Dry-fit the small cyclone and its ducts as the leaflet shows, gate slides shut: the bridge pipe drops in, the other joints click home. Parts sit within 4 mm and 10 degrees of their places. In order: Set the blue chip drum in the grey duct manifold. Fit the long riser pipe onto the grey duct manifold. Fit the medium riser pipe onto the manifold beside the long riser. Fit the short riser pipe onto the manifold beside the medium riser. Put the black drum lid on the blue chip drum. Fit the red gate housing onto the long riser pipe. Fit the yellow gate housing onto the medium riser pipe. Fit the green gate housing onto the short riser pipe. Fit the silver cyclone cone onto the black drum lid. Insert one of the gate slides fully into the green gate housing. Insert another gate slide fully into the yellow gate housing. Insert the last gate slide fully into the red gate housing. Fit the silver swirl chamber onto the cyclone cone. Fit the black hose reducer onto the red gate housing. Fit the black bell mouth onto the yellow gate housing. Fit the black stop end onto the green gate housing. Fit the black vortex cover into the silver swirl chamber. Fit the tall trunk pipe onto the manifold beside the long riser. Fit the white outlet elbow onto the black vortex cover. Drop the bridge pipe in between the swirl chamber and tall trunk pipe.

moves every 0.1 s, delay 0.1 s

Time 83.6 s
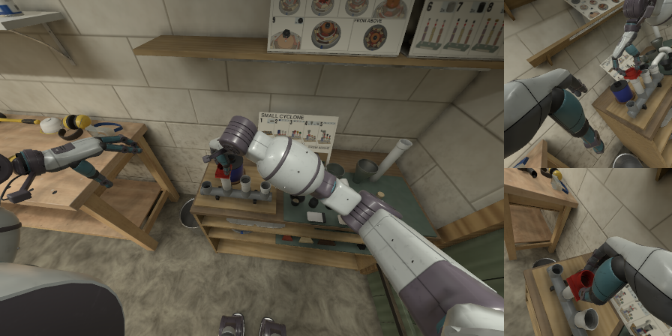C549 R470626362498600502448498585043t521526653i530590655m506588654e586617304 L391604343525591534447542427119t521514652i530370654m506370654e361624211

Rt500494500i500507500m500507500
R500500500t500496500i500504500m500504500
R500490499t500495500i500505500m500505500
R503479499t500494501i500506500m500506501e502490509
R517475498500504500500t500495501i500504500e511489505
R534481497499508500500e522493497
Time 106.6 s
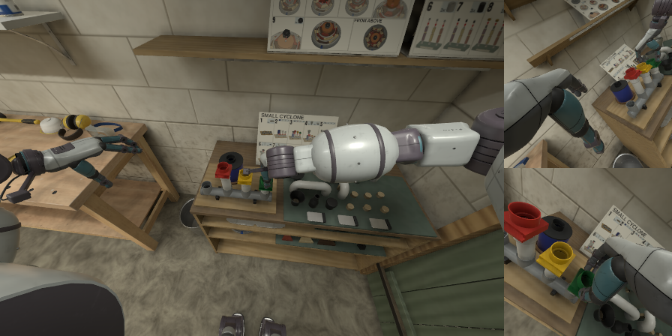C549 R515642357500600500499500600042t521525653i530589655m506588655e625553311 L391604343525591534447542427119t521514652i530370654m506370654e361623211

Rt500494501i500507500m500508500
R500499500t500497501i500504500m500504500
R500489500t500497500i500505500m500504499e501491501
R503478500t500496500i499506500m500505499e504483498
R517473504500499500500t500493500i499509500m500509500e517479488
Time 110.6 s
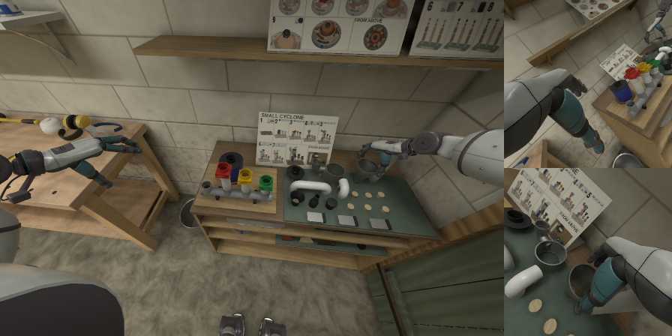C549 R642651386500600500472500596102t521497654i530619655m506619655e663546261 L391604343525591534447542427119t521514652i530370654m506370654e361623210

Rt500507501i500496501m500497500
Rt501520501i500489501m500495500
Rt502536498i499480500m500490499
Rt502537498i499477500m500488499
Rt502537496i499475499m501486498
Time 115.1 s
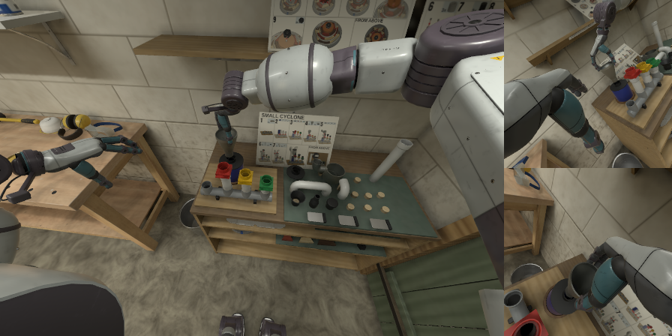C549 R472613396501600499460501592088t521504654i530613655m506612654e586526330 L391605343525591534447542427119t521514652i530370654m506370654e361623210

hold
R500500499
R500501499
R503504499
R505508499
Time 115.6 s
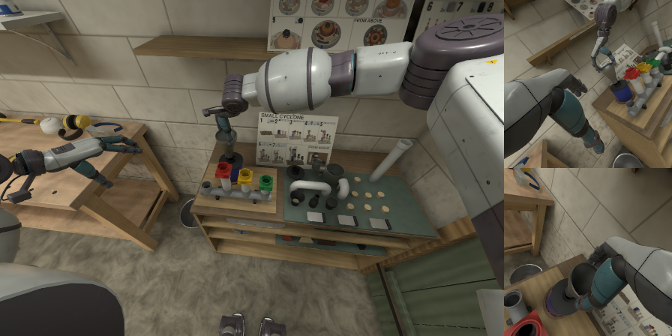C549 R472614396500600500460500592088t521504654i530613655m506612654e586527330 L391605343525591534447542427119t521514652i530370654m506370654e361624211

R505509499
R502508499
R500508500
R499510500
R500513500
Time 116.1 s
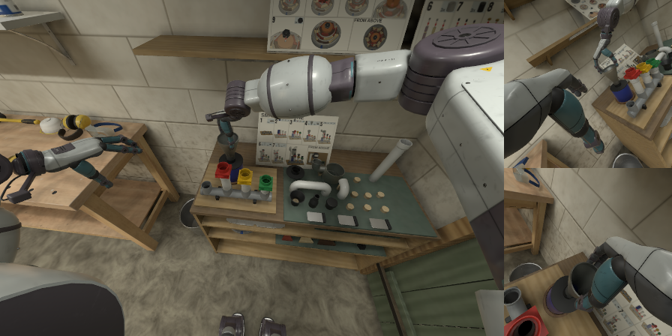C549 R473618396500600500460500592088t521504654i530613655m506613654e587530330 L391604343524591534447542427119t521514652i530370654m506370654e360624211

R500514500e499507501
R500514500e498506501
R500515499e498507501
R500515499e500508501
R500514500e500507501
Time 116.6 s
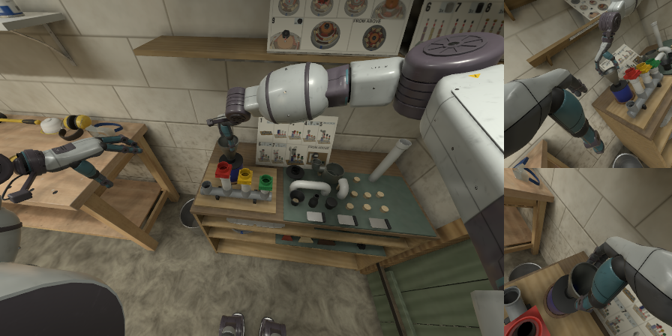C549 R473623397499600501460499592088t521504653i530612655m506612654e586532332 L391605344524591534447542427119t521514652i530370654m506370654e360624212

Re500506501
hold
hold
R500507499
R500502499
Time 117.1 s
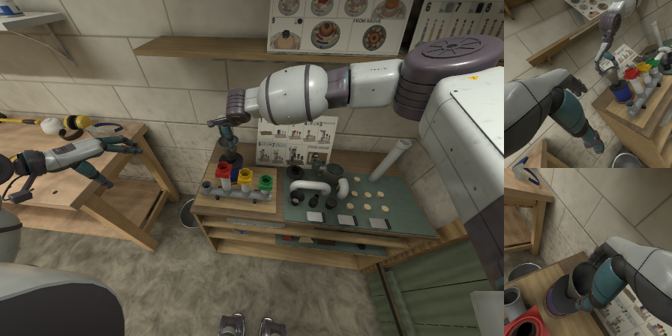C549 R473623397499600501460499592088t520504653i530612655m505612653e586533332 L391605343524591534447542427119t521514652i530370654m506370654e360624211

R500498500
R500495499
R500495499
hold
hold
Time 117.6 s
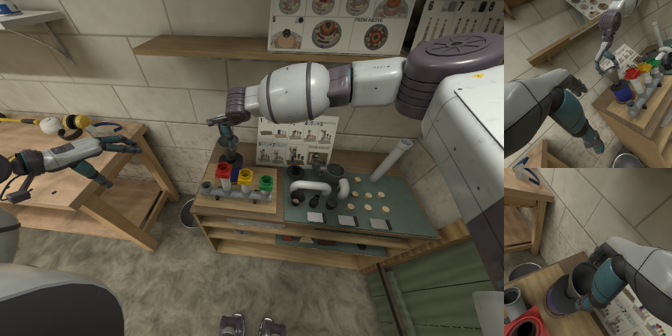C549 R473622396500600501460499592088t520504653i530612655m506612654e587532330 L391604343525591534447542427119t521514652i530370654m506370654e361623210

hold
hold
R500502500
R500505500t502529499i499483500m500491500
Rt501510500i500494500m500497500
Rt500499500i500501500m500501500
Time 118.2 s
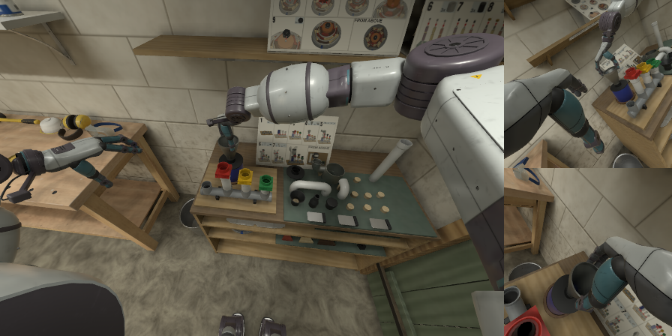C549 R473623396500600500460500592088t520504653i530612655m505612654e587533331 L391604343525591534447542427119t521514652i530370654m506370654e361624211

hold
hold
Rt500501500i500501500m500501500
Rt500498500i500503500m500503500
Rt500494500i500508500m500507500
Rt500491500m500508500
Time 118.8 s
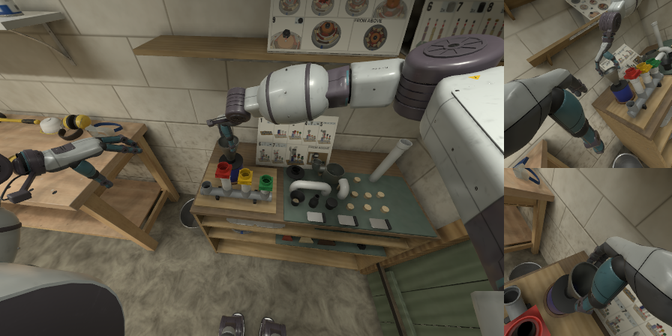C549 R473623396500600500460500592096t521500653i530616655m505616654e587533331 L391604343525591534447542427119t521514652i530370654m506370654e361624211

Rt501495500
hold
Rm501500501
R501500499
R502494499500498500500e503493499
R504487498500496500500e507489497
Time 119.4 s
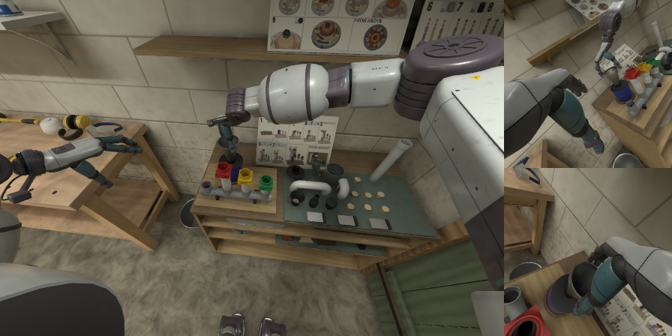C549 R473623396500600500460500591108t521493653i530622655m506622655e587533331 L391605343525591534447542427119t521514652i530370654m506370654e361624211

R509485496500493500500e514488494
R515489493500488500500e521491492
R519491491500485500500e525491490
R520490491500484501500e526491489
R518489492500484501500
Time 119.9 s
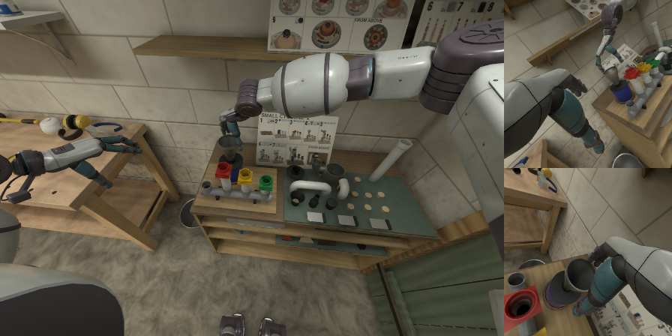C549 R480616393500600501443499582108t521493653i530622655m506622655e594527327 L391604343525591534447542427119t521514652i530370654m506370654e361623210

R517491492499486500500
R513493494499489500500
R509494496499492500500
R505498498
hold
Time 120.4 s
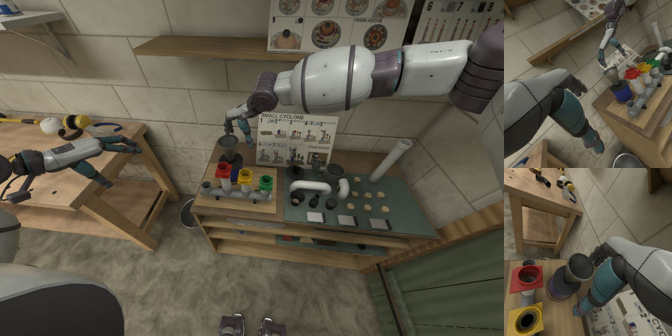C549 R487612389500600501427500569108t521493653i530622655m506622655e604524323 L391604343525591534447542427119t521514652i530370654m506370654e361623211

hold
hold
Ri499500500m500499500
Rt500498500i497502500m499483498
Rt500496499i494505499m500450479
Rt500494499i493506498m502442457
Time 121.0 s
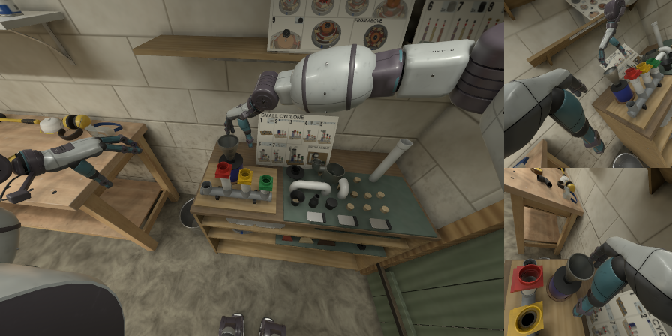C549 R487612389500600500427500569105t521492653i528624655m506610653e605524323 L391604343525591534447542427119t521514652i530370654m506370654e361623211

Rt500495499m503456445
Ri497502499
hold
Rm500499494
hold
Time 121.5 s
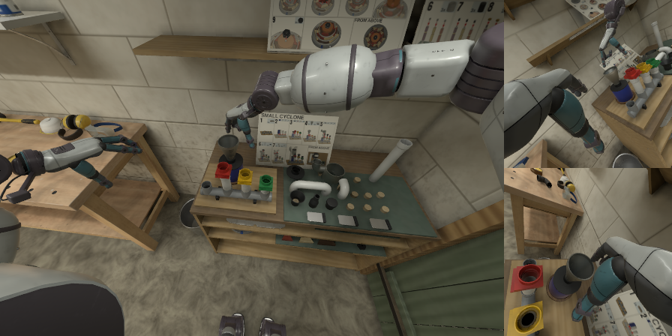C549 R487612389500600500427500569085t521487652i522629653m508554595e605524323 L391604343525591534447542427119t521514652i530370654m506370654e361623210

hold
hold
R501490499500499500500t500501500i500493502
R505481497500497500500t500504501i500489502
R517484492500491500500t500507501i500487501e518493489
R529497486500486500500t500509501i500489500e528503485
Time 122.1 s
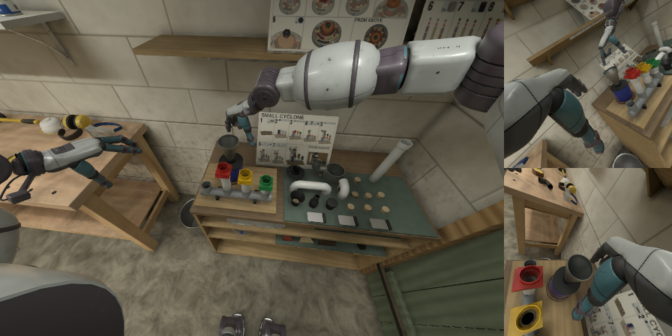C549 R488608389500600500426500567080t521488652i522623654m508555593e606523321 L391604343525591534447542427119t521514652i530370654m506370654e361623210

R536508484500482500500t500510501i500490500e534515482
R538515483500481500500t500510500i500490500e535524482
R538518483499481500500t500511500i500490500e533527481
R538521482499481500500t500510500i500489500e530530481
R537518482499481500500t500510500i500495500e528528480
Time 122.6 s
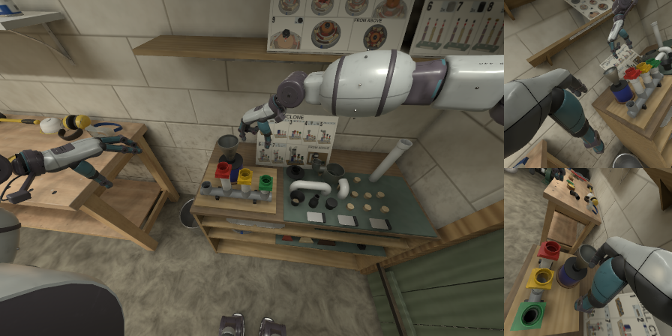C549 R504612381500600501409500542055t522504654i522605655m508555593e622530313 L391604343525591534447542427119t521514652i530370654m506370654e360623210

R537519482499481500500t500510500i500496500e525528481
R538520482499481500500t500499500i500499500e522526482
R538519483499480499500t500506500i501489499m500500498
R538519483499480499500t500500499i500499500m500499500
R537520482499481499500t500504499m500500501
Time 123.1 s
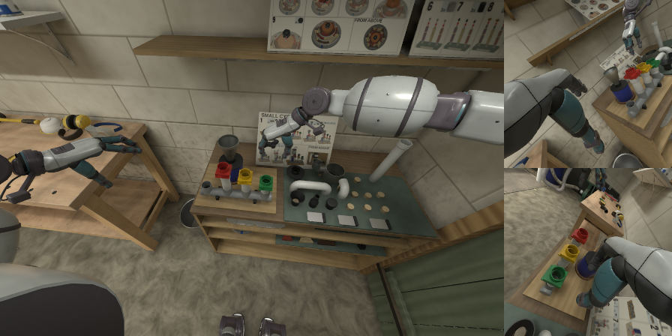C549 R524621372500600502400500509042t522513654i522596654m508555593e635543302 L391604343525591534447542427119t521514652i530370654m506370654e361624211

R537520481499481499500t500503500m500500501e513514485
R537519482499481499500e511511487
R537519482498481500500e510510488
R538520482498481499500e509510488
R537519482499480499500e508508489
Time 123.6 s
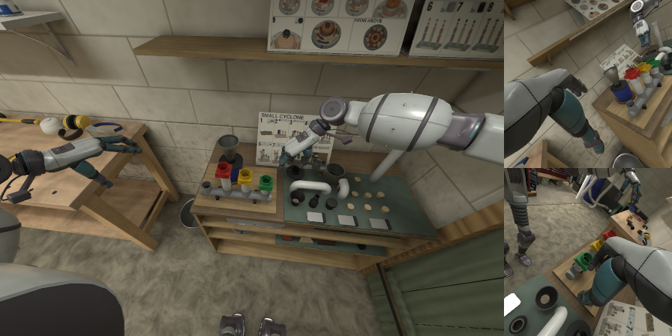C549 R543631362499600501403500475037t521518653i522597655m508554593e643551294 L391604343525591534447542427119t521514652i530370654m506370654e361624211

R537518482499480499500e507507490
R537520482499481499500e507507491
R538519482499481499500e507505490
R538519482499481499500e506504491
R537519482499481499500e505504491
